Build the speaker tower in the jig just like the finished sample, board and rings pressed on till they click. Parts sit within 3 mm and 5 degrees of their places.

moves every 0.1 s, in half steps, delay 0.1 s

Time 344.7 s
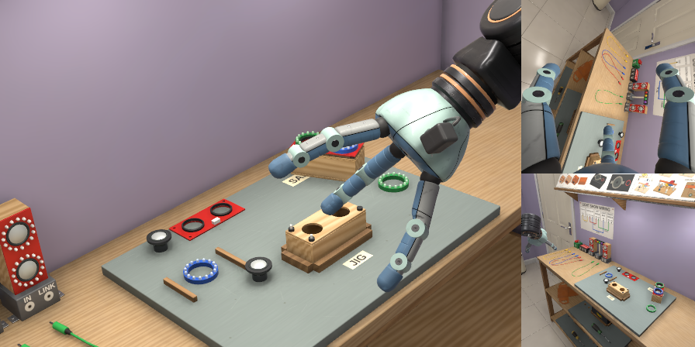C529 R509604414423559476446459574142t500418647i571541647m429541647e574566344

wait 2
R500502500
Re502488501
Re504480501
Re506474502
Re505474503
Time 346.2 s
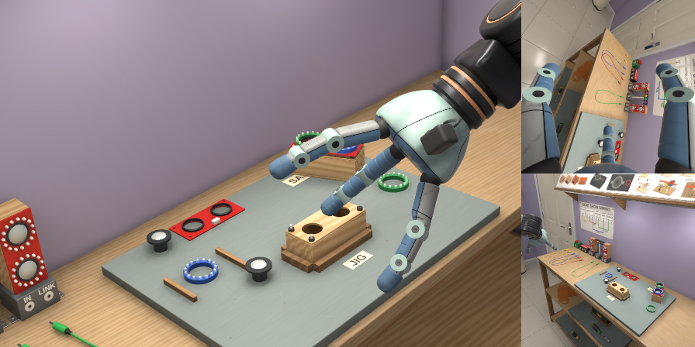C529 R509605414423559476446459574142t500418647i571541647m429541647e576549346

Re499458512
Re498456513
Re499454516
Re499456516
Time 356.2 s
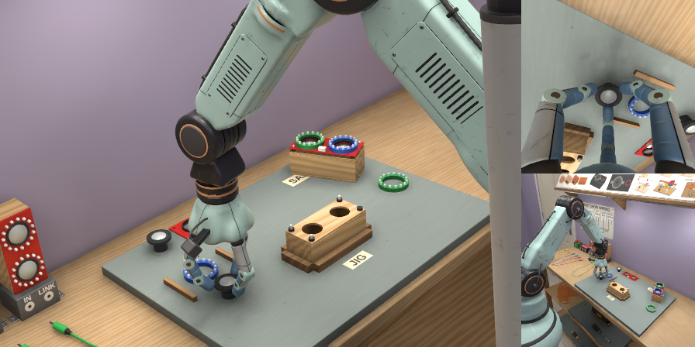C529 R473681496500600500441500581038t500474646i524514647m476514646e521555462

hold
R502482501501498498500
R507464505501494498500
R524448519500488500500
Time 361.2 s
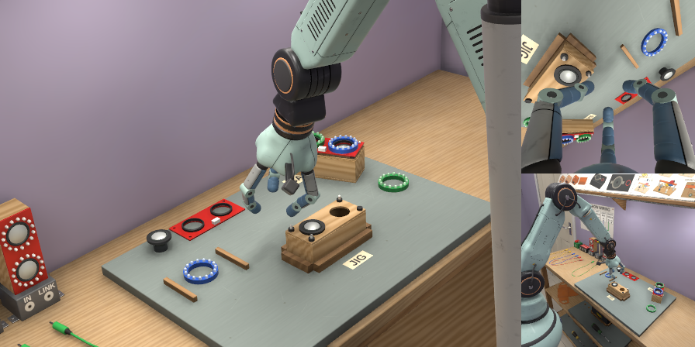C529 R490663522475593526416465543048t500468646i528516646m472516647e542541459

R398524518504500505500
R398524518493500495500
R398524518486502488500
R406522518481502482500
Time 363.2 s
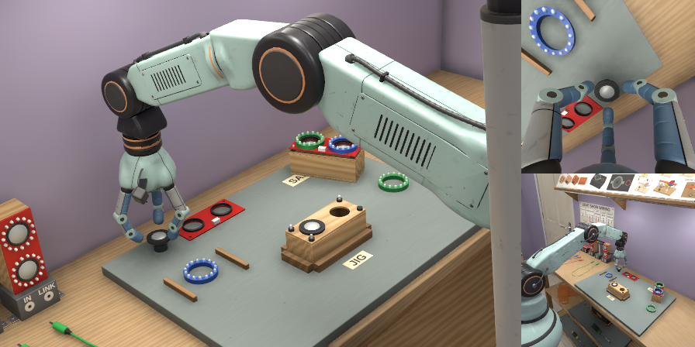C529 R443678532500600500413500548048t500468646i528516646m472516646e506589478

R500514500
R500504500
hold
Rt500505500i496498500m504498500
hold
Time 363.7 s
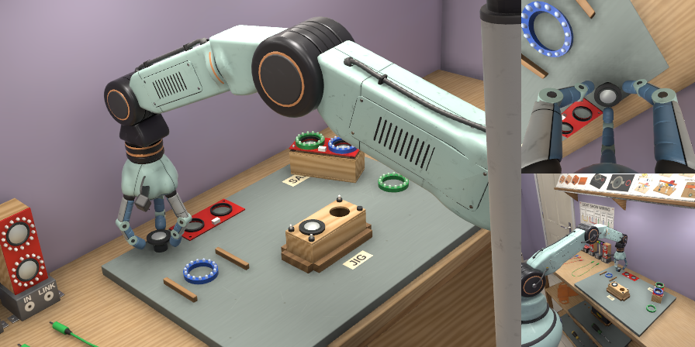C529 R443681532500600500413500548048t500468646i528516646m472516646e506591479

Rt500505500
Rt500505500i496498500m503498500
Rt500501500i496498500m503498500
Ri500499500m499500500
Rt500504498i496497498m504497498
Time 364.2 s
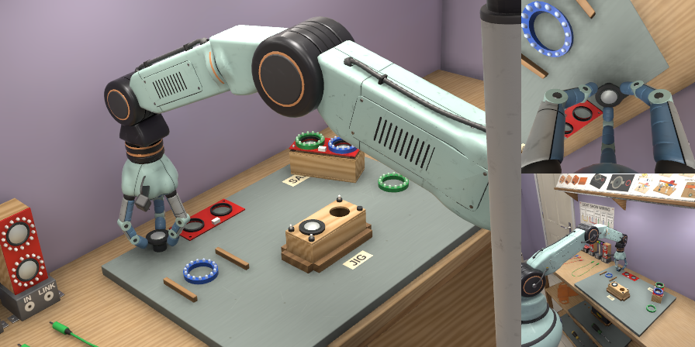C529 R443681532500600500413500548040t500473647i524514647m476514647e506591479

Rt500505498i495497498m505497498
Rt500505498m506497498
hold
Ri495497498
hold
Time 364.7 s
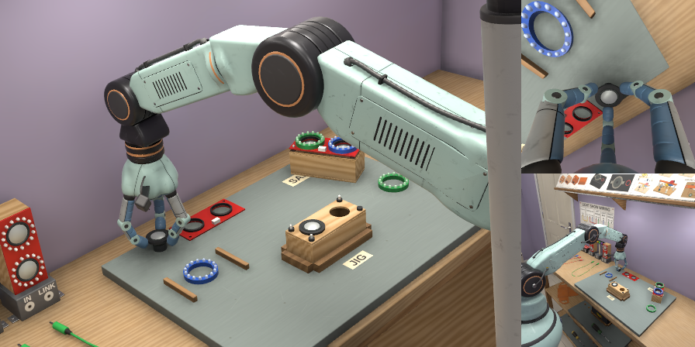C529 R443681532500600500413500548038t500474646i524514646m476514646e506591479

hold
R503482499
R510464500500504500500
R534454499500510500500
R560452500500514500500
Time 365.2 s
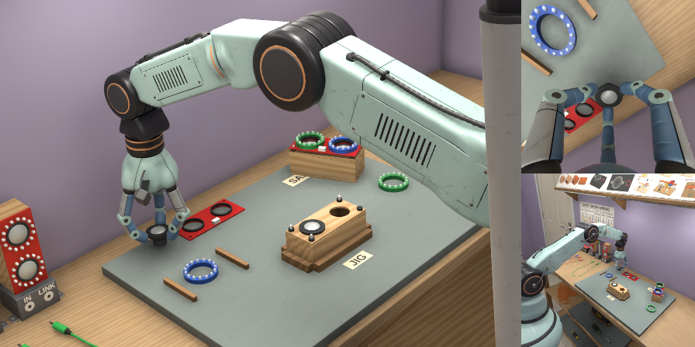C529 R444677532500600500413500550038t500474646i524514646m476514646e507588478

R580460499500518500500
R590472499498520499500
R595480499498522499500
R597486500498524499500
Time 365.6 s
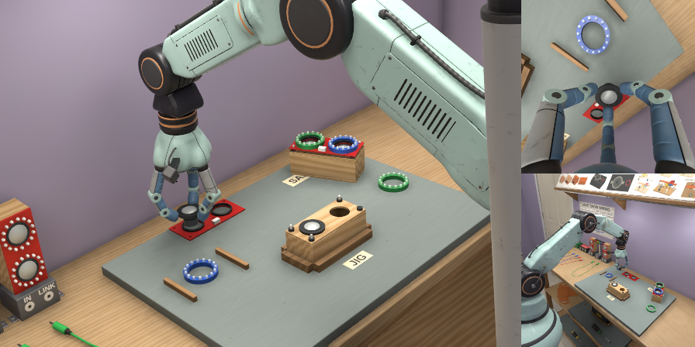C529 R460669532499600501420499560038t500474646i524514646m476514646e517570476

R598486499501526498500
R598486499501524498500
R598486499498524499500
R599488500498524499500
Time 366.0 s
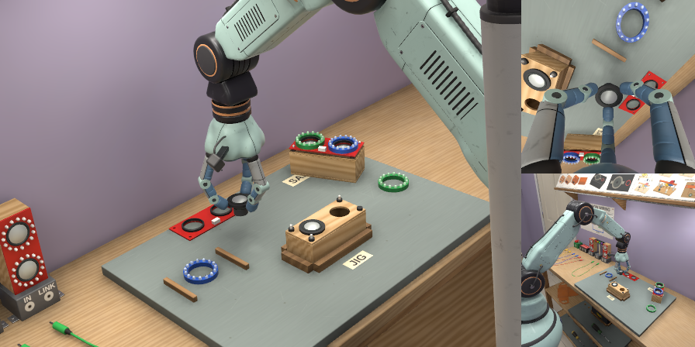C529 R481666531499600501433499574038t500474646i524514646m476514646e529558474

R597488500498522499500
R595488499498522499500
R595490499499520497500
R588496499501518498500
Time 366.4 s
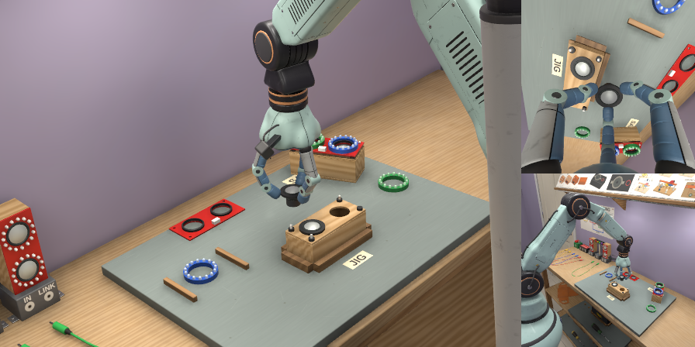C529 R503663531499600500447499585038t500474646i524514646m476514646e540549471

R569506501501514498500
R543514500498508499500
R522510500
hold
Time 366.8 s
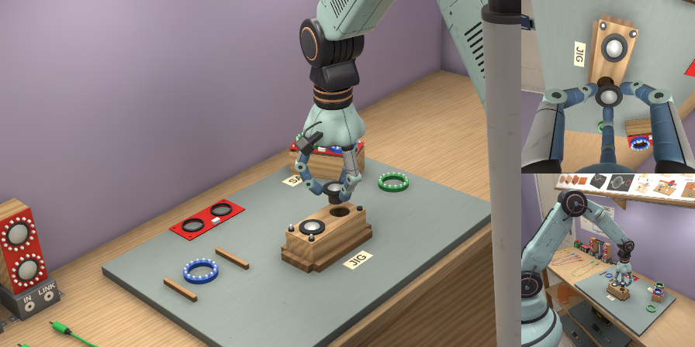C529 R518664531499600500456499590038t500474646i524514646m476514646e546546470

R500500500501500498500
hold
hold
hold
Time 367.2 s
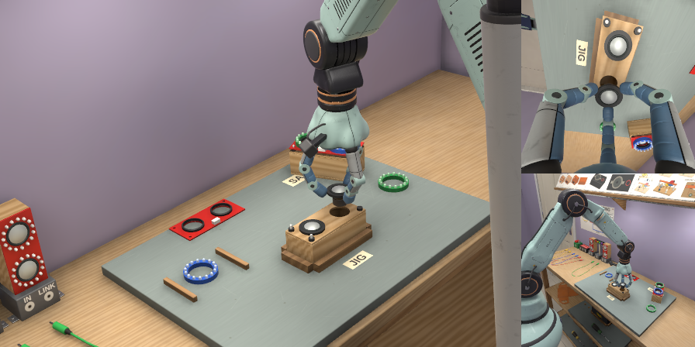C529 R519665531500600501456500590038t500474646i524514646m476514646e547546471

R498504499
R496510495
R498518496
R498524499
R500524500
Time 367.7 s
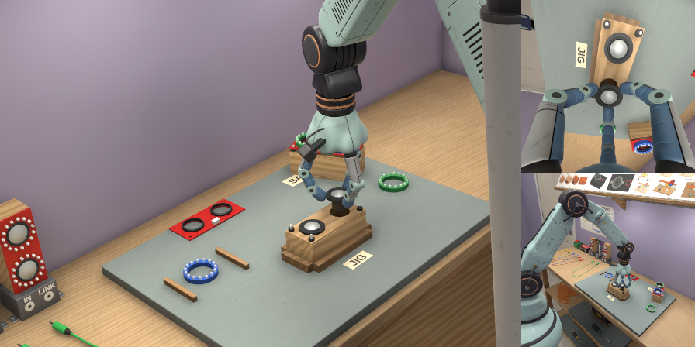C529 R519667530500600501456500590038t500474646i524514646m476514646e546547471

R500522500
R500516500
R500512500t500503500i496497499m504498499
Rt500501500i499499500m501499500
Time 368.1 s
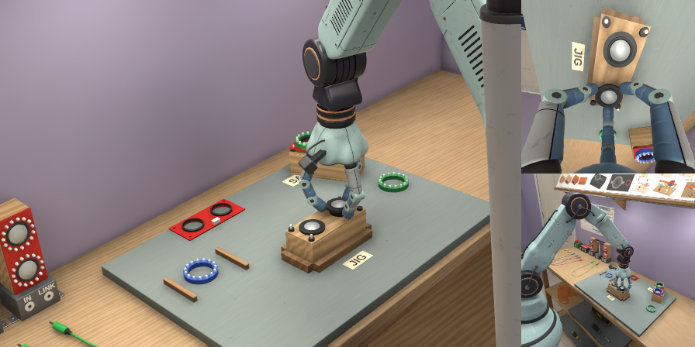C529 R519671530500600501456500590038t500474646i524514646m476514646e545549473

Rt500499500i501501500m499501500
Rt500497500i502501500m498501500
Rt500497500i502501500
hold
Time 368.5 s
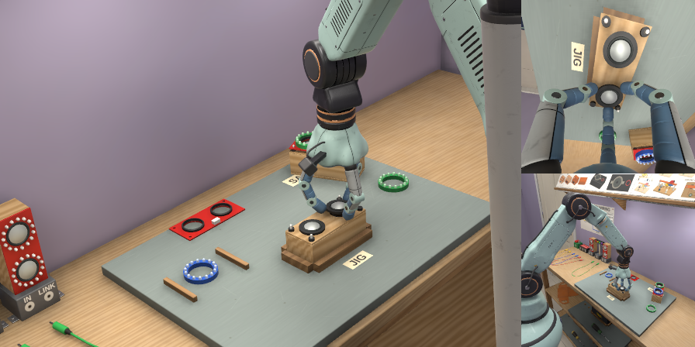C529 R519672531500600501456500590040t500474646i525515646m475515646e545549474

Ri502501500
Rt500498500
Rt500497500i502501500
hold
hold
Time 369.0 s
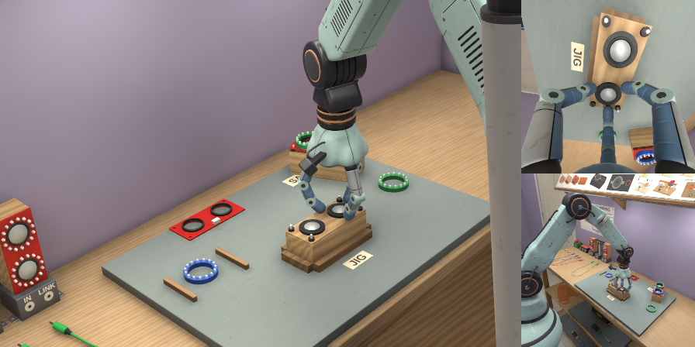C529 R519672530500600501456500590043t500471646i526515646m474515646e545549474

hold
Rt500501501i502501501
R500498500502500501500t500493501i508504501m494503500
R500480500507498505500t500481500i521512500m481511500
R497458501513498509500t500480500i521512499m481511500
R486446503520496514500i512507500m487508500
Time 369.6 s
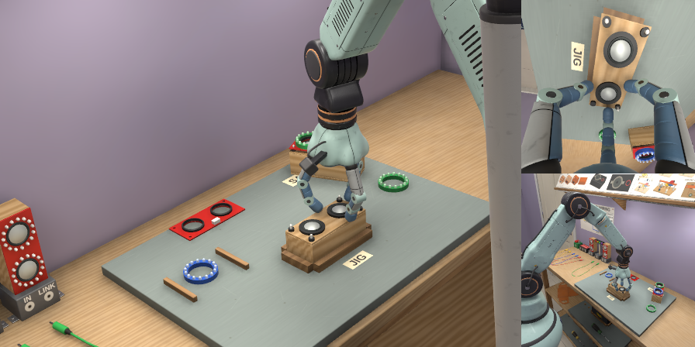C529 R519671531499600503456497590058t500463647i533519647m469518646e545547472

R474448506526494518500t500494500i503502500
R455462516530492520500
R438482523531490519500m499500500
R422504529529488515500i499499500
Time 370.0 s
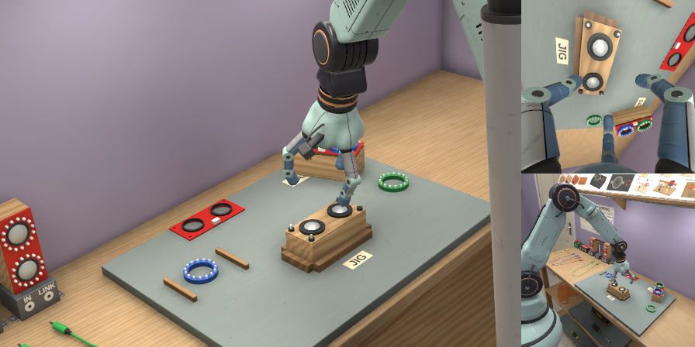C529 R512660533485597521454475585086t500449647i545526647m456526646e549541463

R411520534524488511500
R408528536515488506500
R403532536508486498500
R402532537497486491500
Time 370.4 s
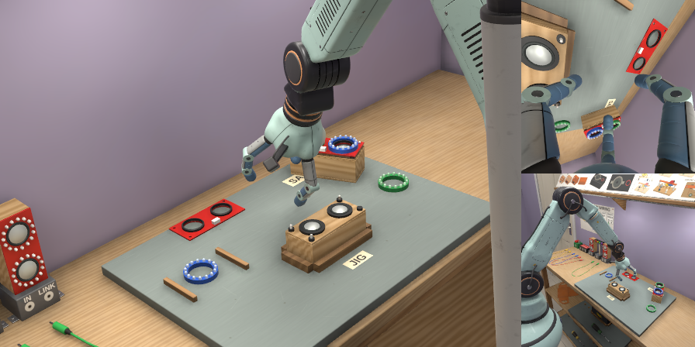C529 R494663540476590535449457575086t500449647i544526647m456525646e542545466

R405530537486486485500
R412528537479488481500
R421528534476490479500
R435526528473492479500
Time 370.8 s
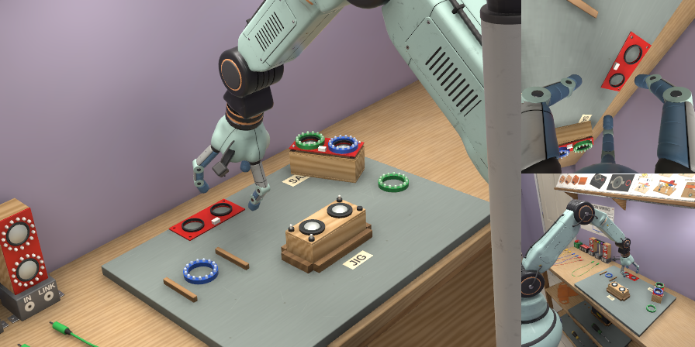C529 R473669548483595525438470572086t500449647i544526647m456525646e528560477

R444526525474492482500
R455528520477494484500
R467530514482496488500
R483520508490498493500
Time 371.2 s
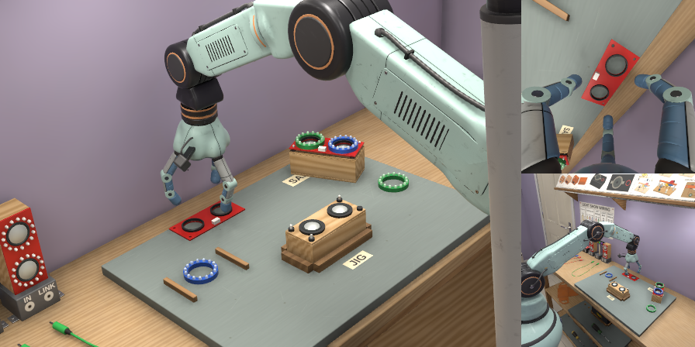C529 R461675553497600504431495572086t500449647i544526647m456525646e517586487

hold
hold
hold
hold
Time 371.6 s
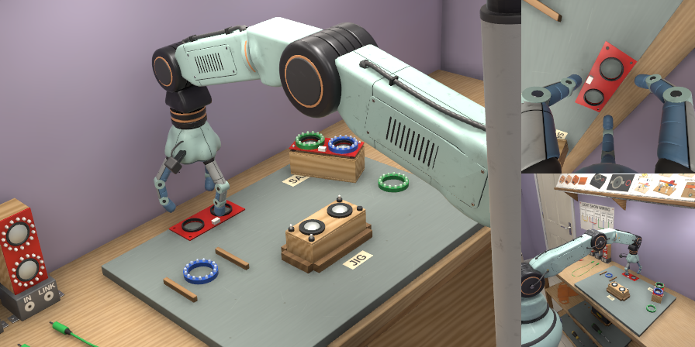C529 R459678554500600500430500572086t500449647i544526647m456525646e514596490

R502518501
R505534503
R503534502500502500500
R501522503
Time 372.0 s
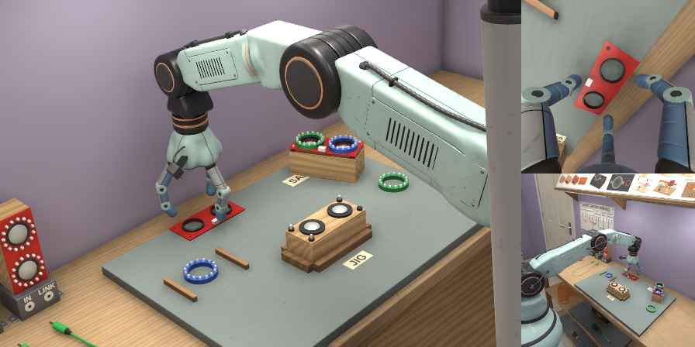C529 R460682554500600500430500572086t500449647i544526647m456525646e514598490

R499512502
R500504500
hold
Rt500506500i495497500m505497500
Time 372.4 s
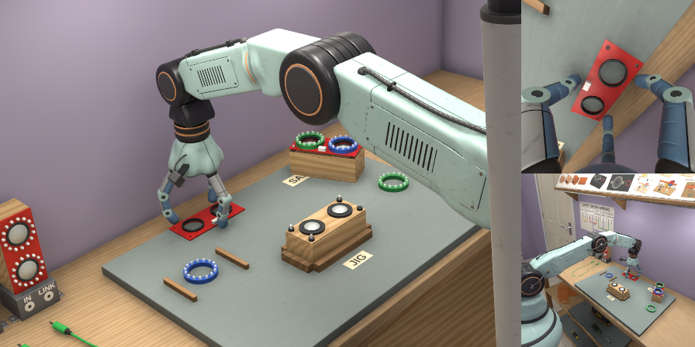C529 R460685554500600500431500572086t500449647i544526647m456525646e514600491

Rt500512500i490494500m511494500
Rt500512500i490494500
Rt500499500i499499500m501499500
Rt500498500i499498500m500498500
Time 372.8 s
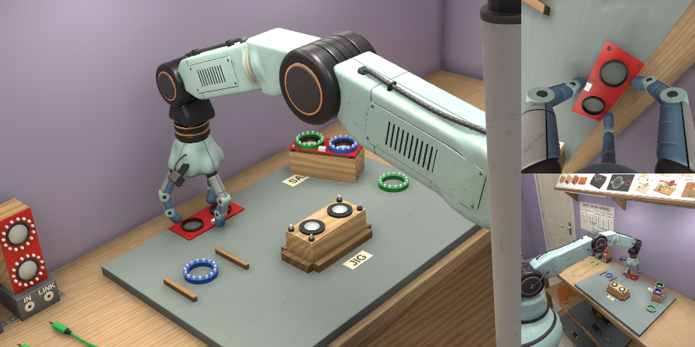C529 R460684554500600500431500572073t500457647i539523647m462524647e514599491

Rt500502499i496496499m504496499
Rt500505499i495496499
hold
hold
R508484496t500503500
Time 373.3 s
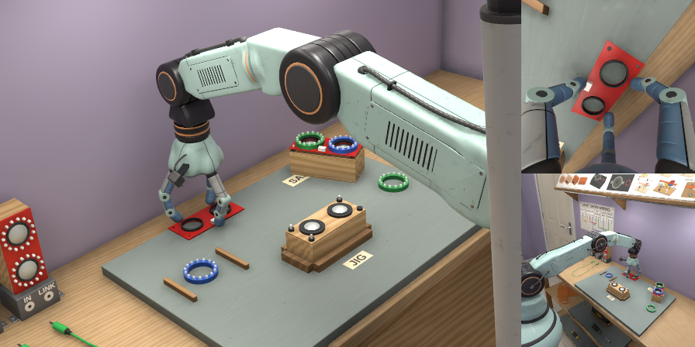C529 R460684554500600500431500572071t500456646i537523646m463523646e514599491

R517464490i498497500
R541452475m502497500
R569454460
R584458451
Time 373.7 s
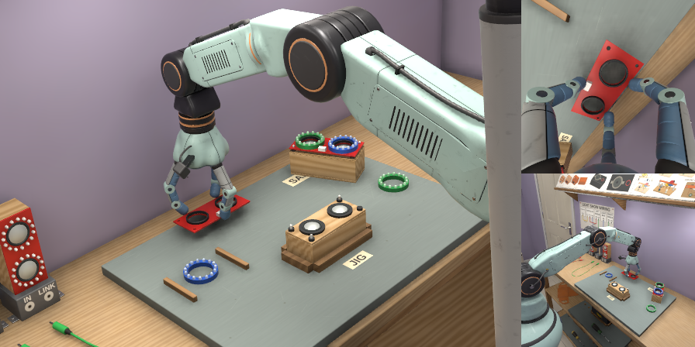C529 R464678552500600500431500572069t500456647i535522646m465522646e517587488

R588462446
R588466446
R588468449
R588472449i500497500m500496500
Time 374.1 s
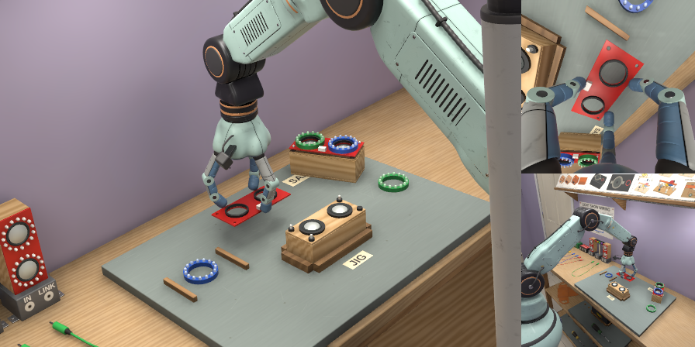C529 R483670540499600501431499572069t500456647i535522646m465522646e528563480

R587476448
R567490459
R546504471i499498500m502498500
R523508487
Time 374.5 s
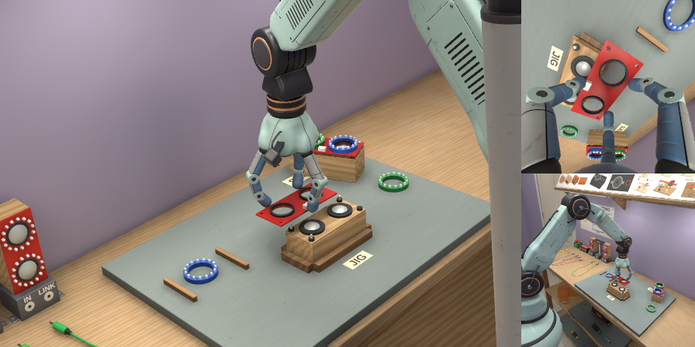C529 R501665529499600501431499572069t500455647i535522647m464522647e539550471

hold
R500500500
hold
hold
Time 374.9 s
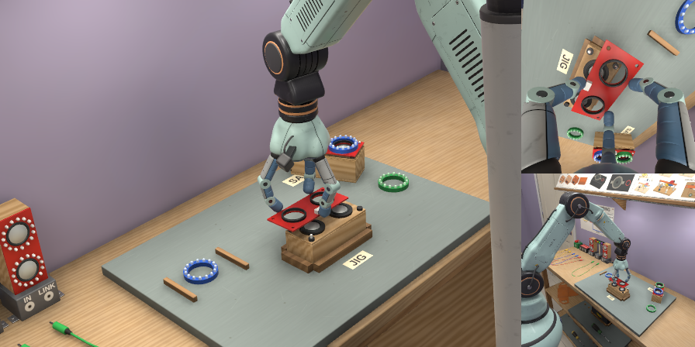C529 R504666527500600500431500572069t500456647i535522647m465522647e540549471

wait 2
R514502500503500499500
R530504499504500501500
R531504497
R523502499502500501500
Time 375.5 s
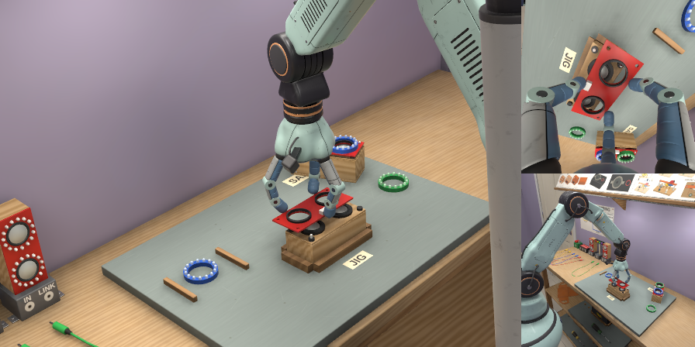C529 R507667527500600502431499572069t500456647i535522647m465522647e541548470

R516502499
R510502500
R504504501
R500508500
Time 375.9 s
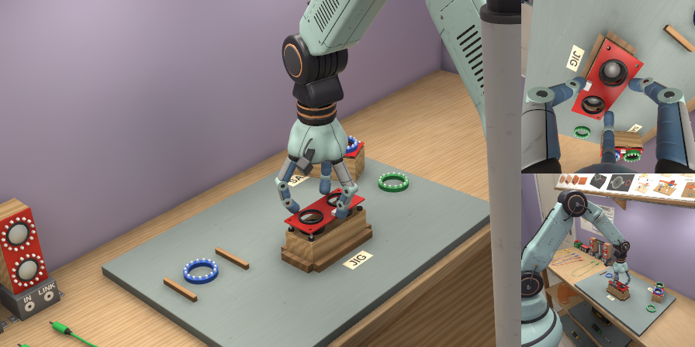C529 R511667527499600502431498572069t500456647i535522647m465522647e543547470

R500512500
R500512500502500501500
R500510500
R500508500
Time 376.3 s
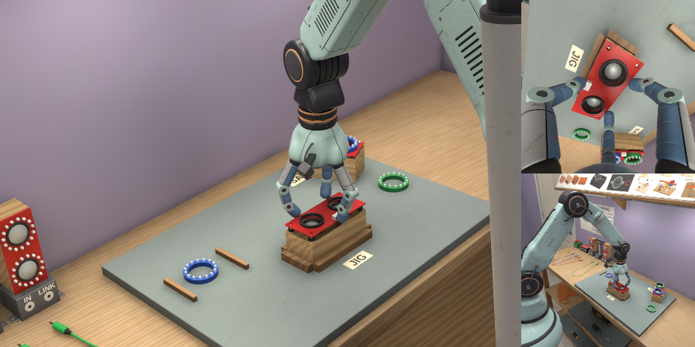C529 R511670527499600503431497572069t500456647i535522647m465522647e542547470

hold
hold
R500502500
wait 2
R500506500t500509499i492494498m507493498
R500512500t500517496i482488494m517487494
R500516500t500525493i474483489m526482489
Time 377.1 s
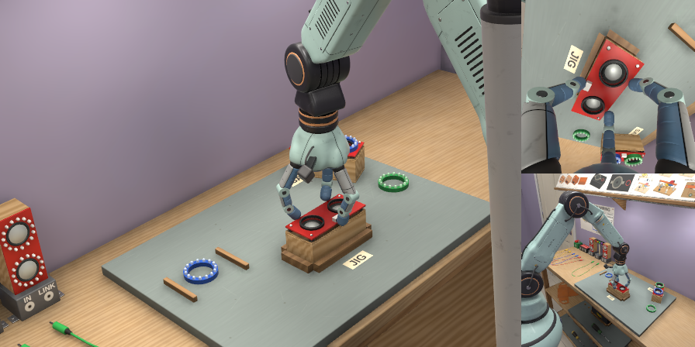C529 R511671527499600503431497572068t500456647i535522647m465522647e542548471

R500520500t500520495i480486493m520486493
R500522500t500518496i486486494m514486494
R500524500t500513498i494489498m506490497
Rt500508499i500493500m500493499
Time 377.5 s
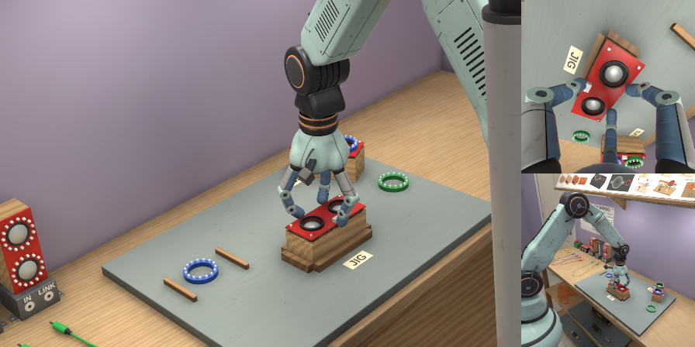C529 R511672527499600503431497572059t500457645i526523644m473522645e542548472

Rt500506500i504495501m497495500
Rm497495501
R500522500i503495502
Rt500509499i502494502m498495501
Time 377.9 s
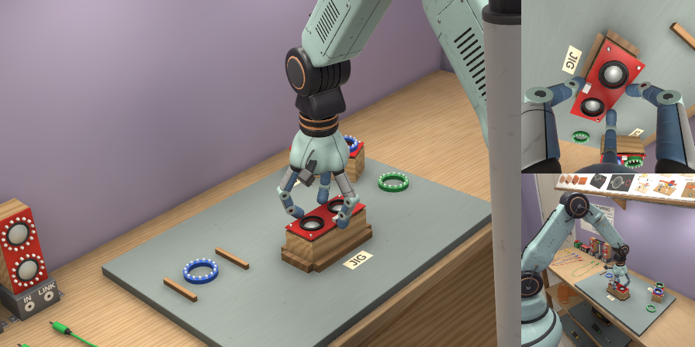C529 R511672527498600503431496572061t500455646i527522643m473522644e542549472

Rt500510499i501494502m500494501
Rt500512498i500493501m501493500
R500520500498500496500i499493501m502493500
Rt500514498i497492500m503492500
Rm504492499
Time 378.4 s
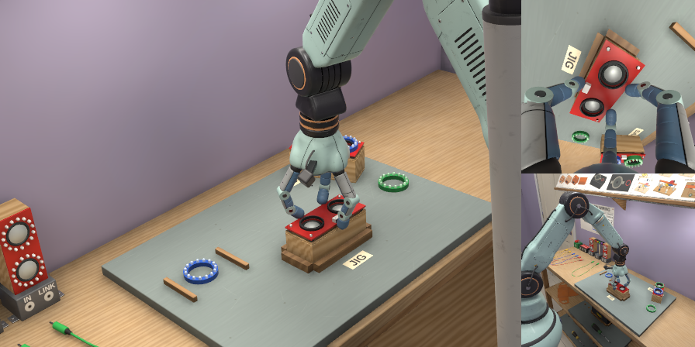C529 R511672527498600504431496572060t500454646i526522643m473521644e542548471

Rt500516498i495491500m506491499
R501514498
R501508498t500517497i493492499m508492498
R500504500t500512498i497495501m503494500
R500500500t500504499i508498502m494500501
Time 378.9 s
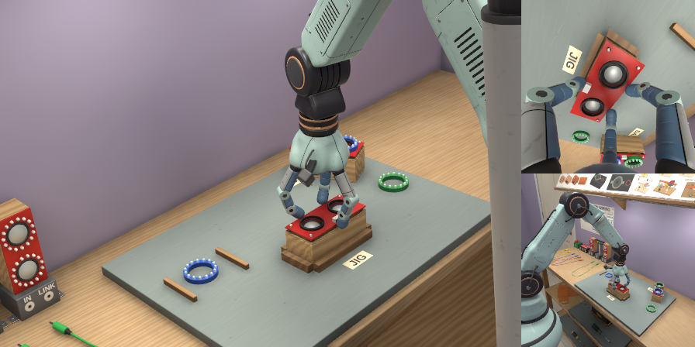C529 R511672527498600504431496572060t500455647i526522644m473522645e542548471

R500500500t500497500i515502503m487504502
Rt500496500i517502502m485504501
R500502500t500496500i516504501m485504501
Ri512502500m493500500
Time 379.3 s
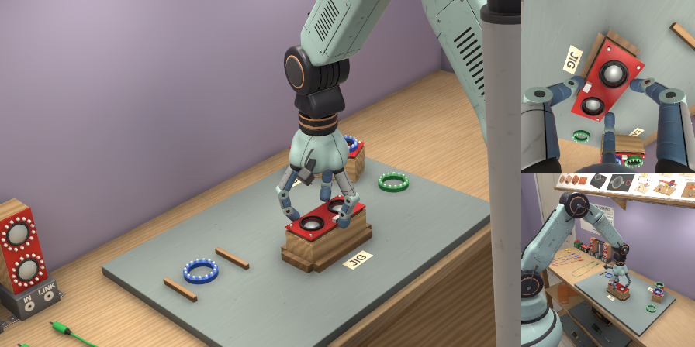C529 R511672527499600503431497572077t500452646i538524647m461525646e542548471

Rt500499500i509501500m498499500
R500496500t500506500i496496500m505496500
R500478500504500505500t500511500i490495500m510494500
R497458498509502508500t500505500i489495500
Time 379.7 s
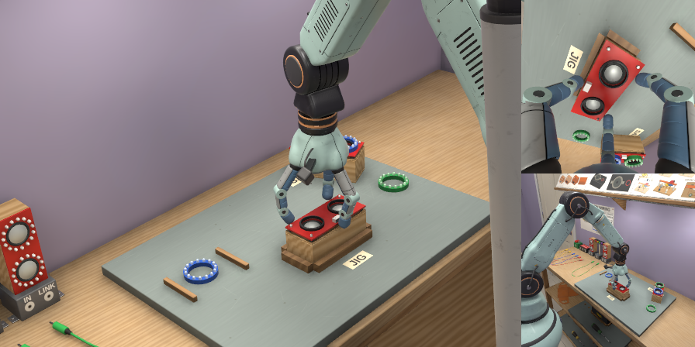C529 R511671527499600503431497572081t500454647i545524647m459524646e542548471

R488448492516502516500t500499500i495498500m504498500
R475450488521502522500i495498500m503498500
R452466482525504524500t500504500m503498500
R430490474523506523500t500513498i488494497m512493497
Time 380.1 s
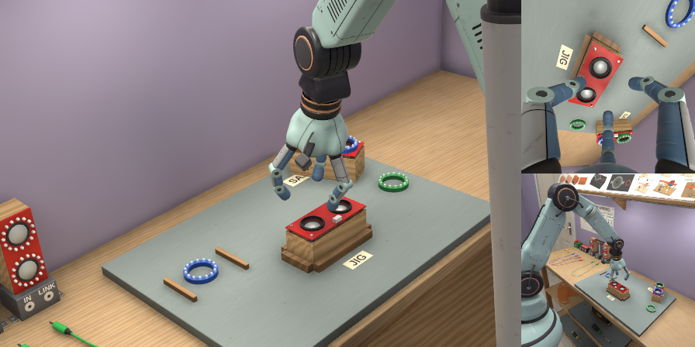C529 R506660526486597517434478572068t500455647i536521647m466520646e547541462

R415512471516506518500t500505500i498499500m501500500
R409526470508506513500t500505499i493496499m505497499
R407534470499506504500t500497501i504502501m495503501
R407536470492506497500m496502501
